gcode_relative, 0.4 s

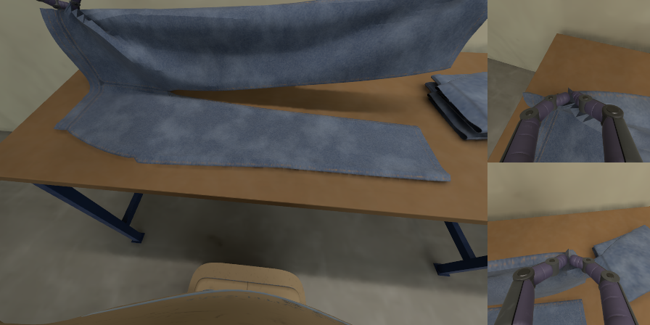R 657 -402 1098, 72 -14 -68, -19 -98 0, 0, tips 0 -9 143, 0 7 143. L 665 493 1038, 63 23 -74, 34 -94 0, 0, tips 0 11 145, 0 -5 144. Base. Head 6 54. Camera 113 7 1211, 58 6 -82, 10 -100 0

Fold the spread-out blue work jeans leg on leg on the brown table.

T2 G91 G1 X0.0 Y0.0 Z0.0 A-0.2 B0.1 C-0.1 S0.0
